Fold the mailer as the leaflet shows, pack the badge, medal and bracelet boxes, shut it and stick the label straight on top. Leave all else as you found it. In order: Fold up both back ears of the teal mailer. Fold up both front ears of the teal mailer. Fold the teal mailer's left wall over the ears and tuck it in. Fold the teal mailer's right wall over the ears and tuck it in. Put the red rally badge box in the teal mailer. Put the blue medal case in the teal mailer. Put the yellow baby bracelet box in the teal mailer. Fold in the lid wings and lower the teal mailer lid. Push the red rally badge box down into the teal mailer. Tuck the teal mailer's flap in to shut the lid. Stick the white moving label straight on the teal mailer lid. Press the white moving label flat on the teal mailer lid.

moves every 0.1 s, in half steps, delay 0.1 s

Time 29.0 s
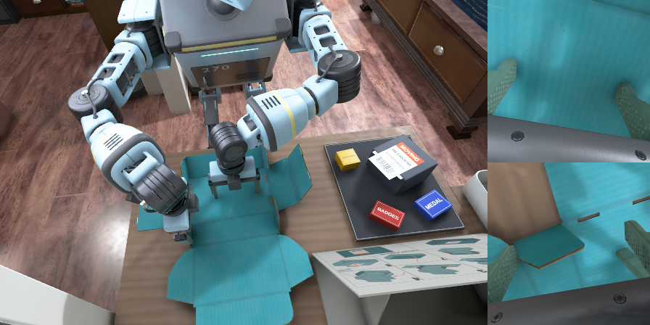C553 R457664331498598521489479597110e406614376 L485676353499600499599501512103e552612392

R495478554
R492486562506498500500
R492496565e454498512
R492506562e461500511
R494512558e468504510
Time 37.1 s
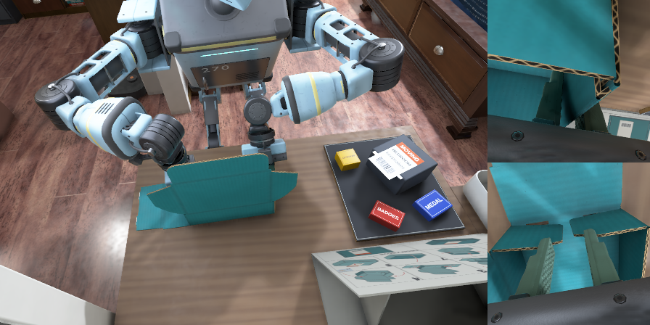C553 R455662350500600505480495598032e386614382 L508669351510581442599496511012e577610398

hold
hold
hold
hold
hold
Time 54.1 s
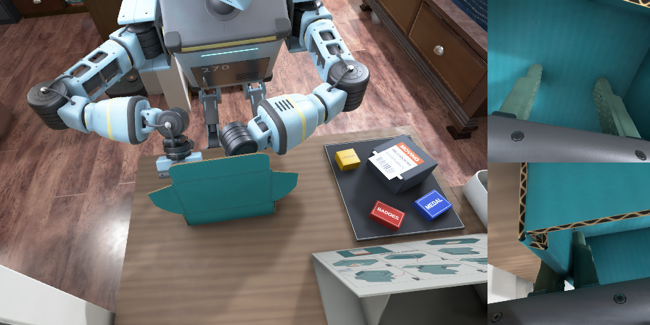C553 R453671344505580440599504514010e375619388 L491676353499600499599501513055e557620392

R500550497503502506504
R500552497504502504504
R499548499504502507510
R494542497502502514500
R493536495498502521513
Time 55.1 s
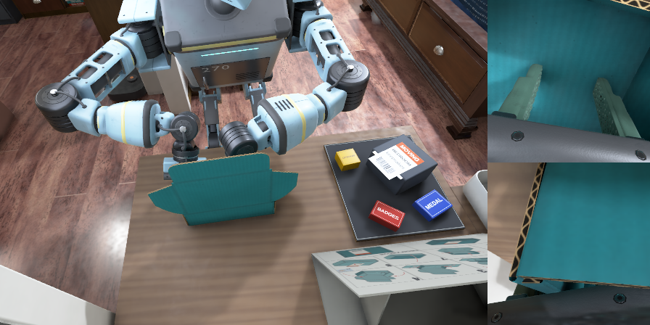C553 R451675344488580441596525514036e382618384 L491676353499600499599501513055e557620392

R509492498500502476500
R513470499507502469500
R511454500513502469500
R508468500509502481500
hold
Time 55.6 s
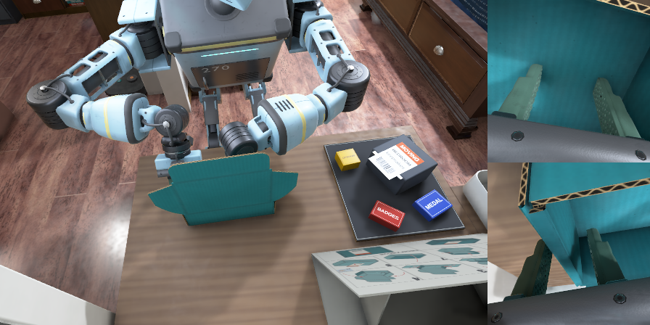C553 R453667344505585447599502513038e375617388 L491676353499600499599501513055e558620392

hold
R500502497
R499498499500498500500 L503524500501498499500
R497480497497486497500e480484513 L501498501501484499500
R493458495495472494500 L503466503501470499500
R489450500495466491500 L500436503499462499500
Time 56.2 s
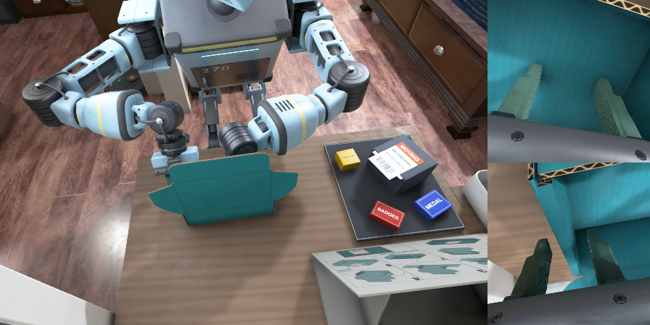C553 R453663344513584446597500523038e370615391 L491673353500600501597500523056e558618392

R484454504493466490500 L498422504499460499500
R480464502493466490500 L501424504500460500500
R479470503495464491500 L504428504500462500500
R477474505495464491500 L518440508500462500500
R474476505495466491500 L531454513500462500500
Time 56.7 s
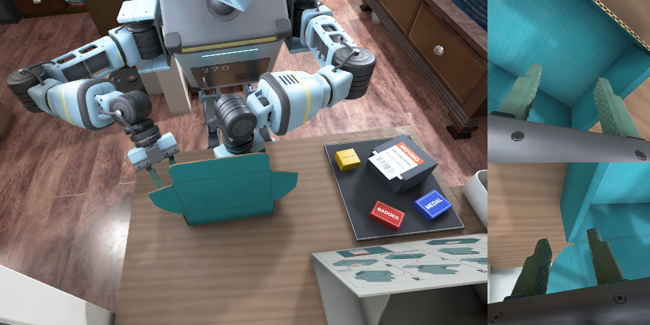C553 R448653345537578450585494553038e356614403 L492654355500600500583500556056e559608393

R474478502493466493500 L550472516500462500500e548478513
R475476499492466491492 L562482519500462500500
R476476495493466490500 L570490523500462500500
R481476491495466491500 L571492524501464499500
R484478485493466493500 L573492523501464499500
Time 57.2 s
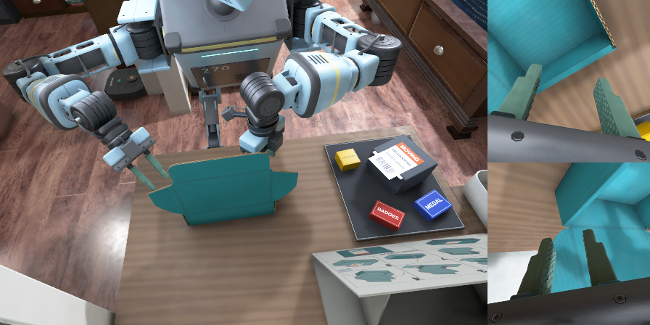C553 R441646344558572461563491577030e349616413 L509649360500600500558500582056e575605398

R487478480492466491500e500502500 L571492521500462500500
R487478477493466493500e505500493 L572492516500462500500
R488476475493464493500e509504486 L570494508500462500531
R490476474493464490500e516506477 L567494493500462500500
R490478474493466490500 L566500480501462499500
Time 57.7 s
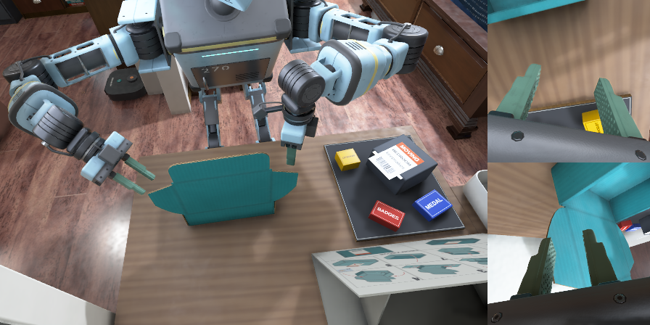C553 R438640339572565476538492592030e350616412 L526647364500600499529501596065e588604405

R490476474493466493500 L565500467501462499500
R490476474493466493500 L564500460500464500500
R490476474493466490500 L564500457500464500500
R490478474493466490500 L564502457500462500500
R490478474493466493500 L562502459500462500500
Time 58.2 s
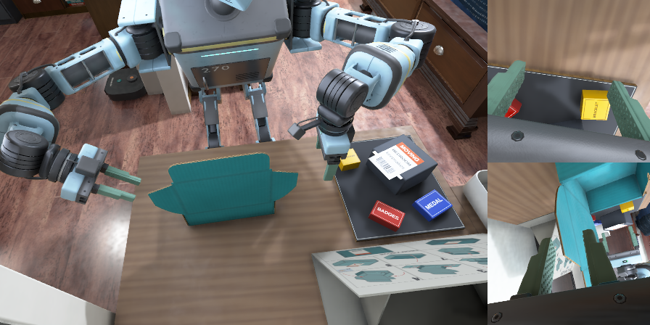C553 R435633331582557497506496600030e357618403 L544646354500600500494500600087e595605410

R490478477493468493500 L562500459499462499500
R495486486496480496500 L564500457499462499500e500494500
R499496496 L564500457499462499500e499490501
L562500459500462500500e494494497
R499500501500500500500 L562500459500464500500e489498491
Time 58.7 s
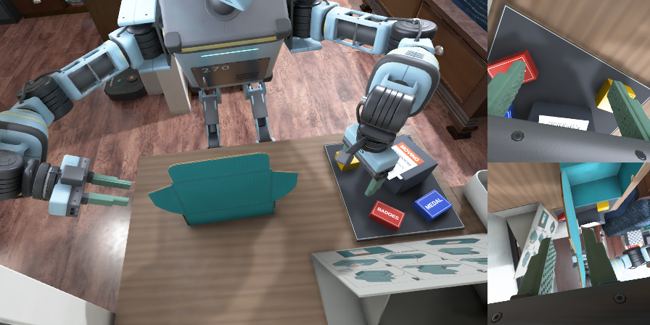C553 R434629328584553511488500599030e366618394 L562646342499600500456500590087e595604410

L562502459499464499500e488502490
L562500459499462499500
L557508464499462499500
L547518468499464499500
L530534480499466499500
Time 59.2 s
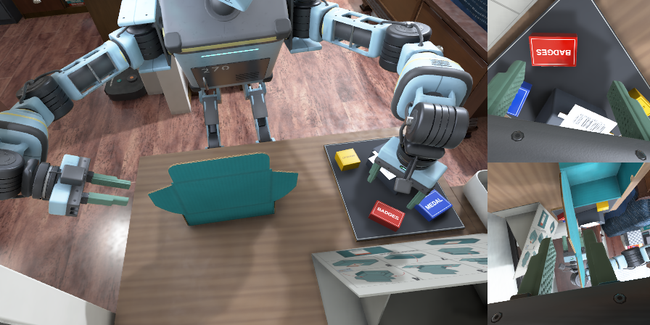C553 R434629328584553511487500599030e366618394 L577648332499600500430500571087e592605407

L515544489499468499500
L506532497500482500500
L501512499500494500500
R500500500
hold
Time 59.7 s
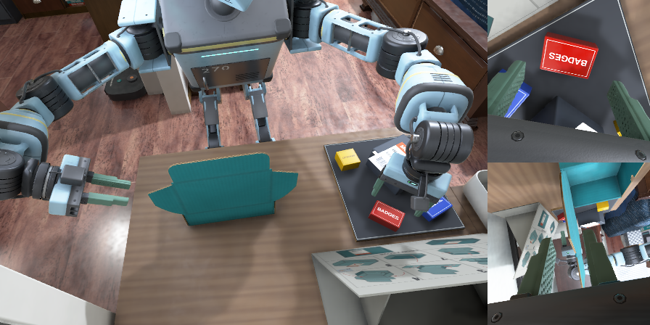C553 R434629328584553511487500599030e366618394 L580654330500600500418500557087e590608406

hold
hold
R501498501 L500498503
R500498503
R500498503 L500498500
hold
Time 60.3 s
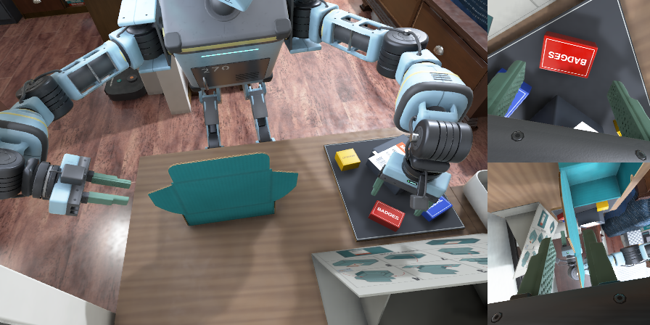C553 R434629328584553511487500599030e366618394 L580654330500600500418500557087e591608406

hold
hold
L500526500
L499554499500502500500
L501570499
L500566497
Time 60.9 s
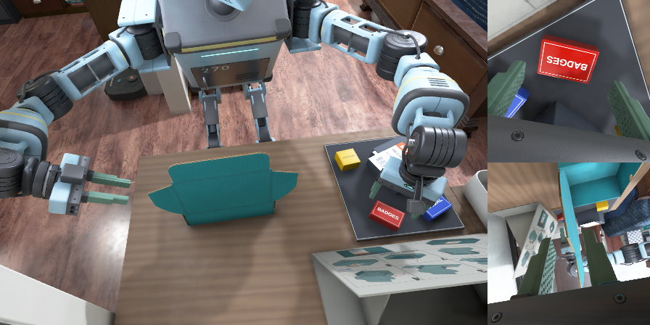C553 R434629328584553511487500599030e366618394 L580662330500600500419500558087e591612406

L500556500
L500542500
L500522500
hold
hold
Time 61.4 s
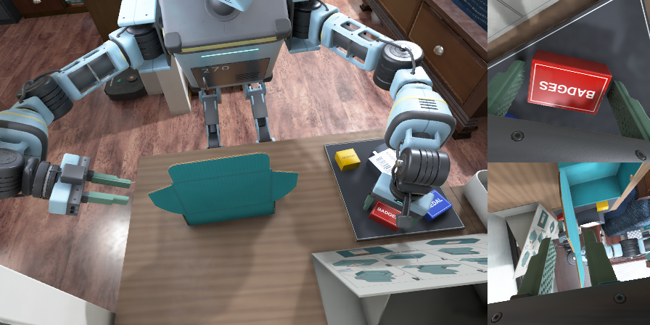C553 R434629328584553511487500599030e366618394 L580673330500600500419500558087e591617406

L500498500500500500494
hold
L500500500500500500494
L500500500500500500494
L500500500500500500494
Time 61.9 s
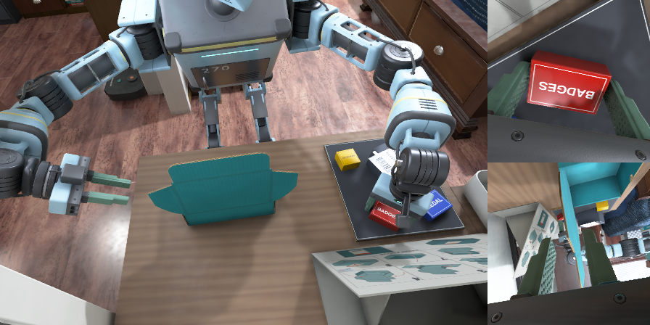C553 R434629328584553511487500599030e366618394 L580673330500600500419500558074e591617406

L500500500500500500494
L500500500500500500494
hold
hold
L500500500500500500494
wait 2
L500464500500506500500
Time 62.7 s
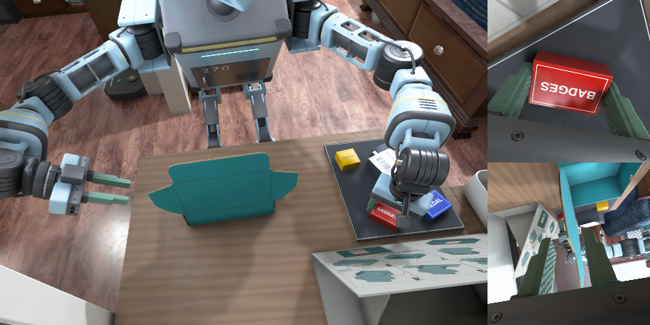C553 R434629328584553511487500599030e366618394 L580673330500600500419500558069e591617406

L500426500500512500500
L497398500500516500500
L493398504500518500500
L468416521500518500500
L439442543501520501500
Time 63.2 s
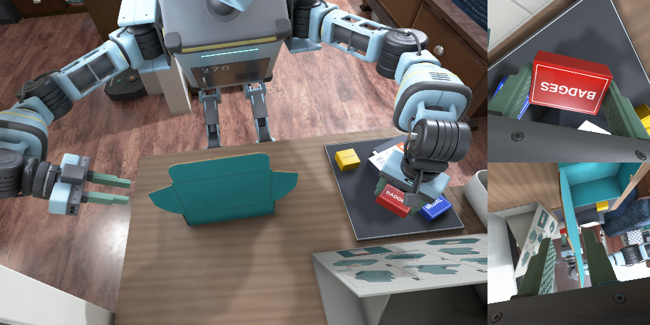C553 R434629328584553511487500599030e366618394 L577650332500600499428500569069e591606407

L420470558503520500500
L413490565501518499500e522490518
Re499492501 L408500566500516500500e518492516
L407500567501516501500
L407500567501518501500
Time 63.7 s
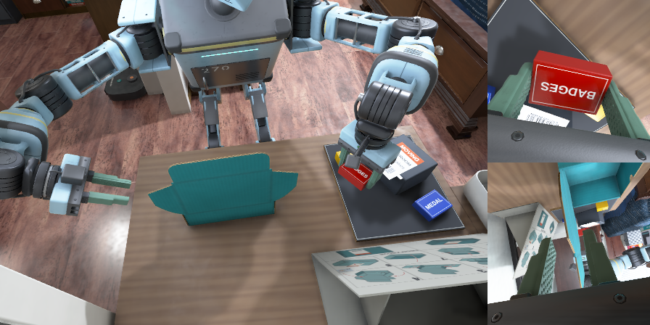C553 R434629328584553511487500599030e366617394 L554645348501600499441501581069e596603411

L405502566501518501500
L406502563501516501500
L406502560501516501500
L398502540501518501500
L392504516501518501500e437490458
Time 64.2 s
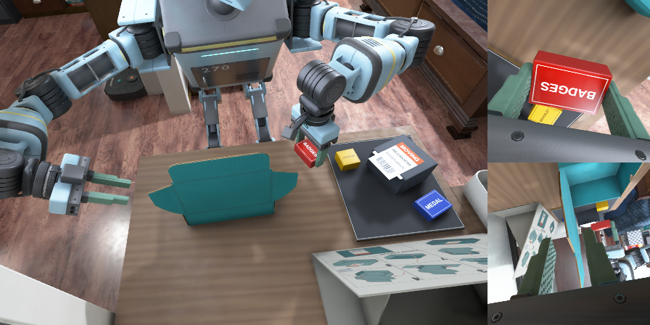C553 R434629328584553511487500599030e366617394 L528646364500600500455501589069e591603407

L388508494501518501500e420490454
L390508482500518500500
L391508476500518500500
L391508473499518501500
L391508473499518501500
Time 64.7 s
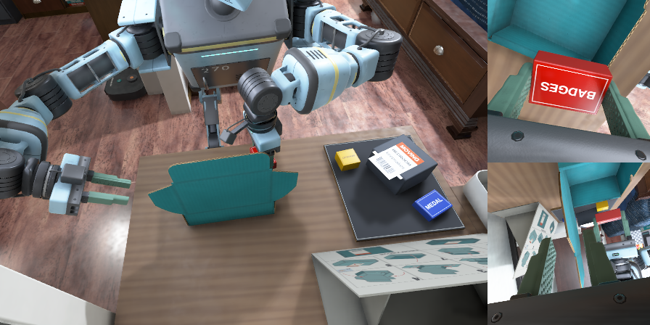C553 R434629328584553511487500599030e366617394 L498648359500600501471499596069e565602395

L391508473499518501500
L391508473499516501500
L395514475499516501500
L415542478497514500500
L440572482497510500500
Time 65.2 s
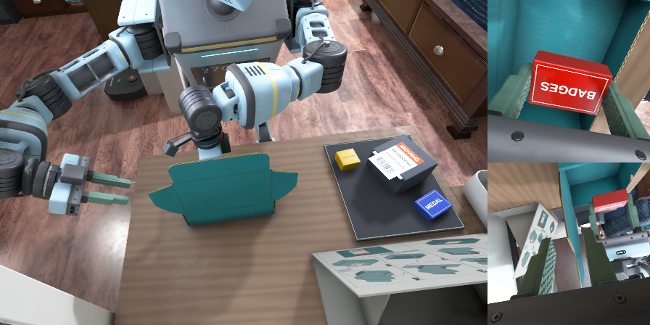C553 R434629328584553511487500599030e366617394 L472651353500600501485499599069e541604392

L469592487
L490594493
L496576496500500500500
L493552495500500500513
L494526497
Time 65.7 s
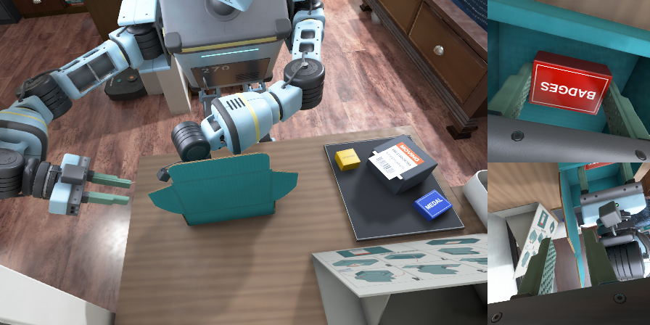C553 R434629328584553511487500599030e366617394 L466673351500600500487500599069e531615392

hold
hold
hold
hold
L499462501500488500500
L498422504500476500500
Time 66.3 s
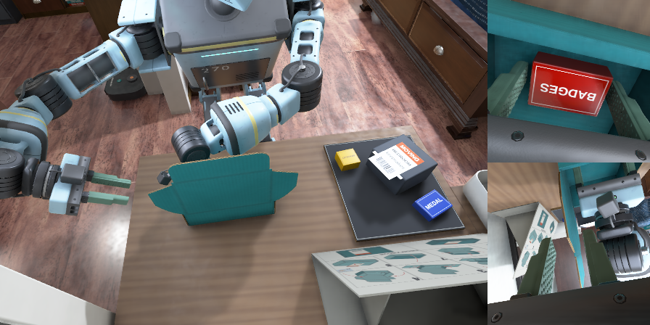C553 R434629328584553511487500599030e366617394 L465674351500600500486500599082e530616392

L504400507500470500500
L514404509500468500500
L542426513500466500500e547450500
L573454520500464500500
L594476522500464500500
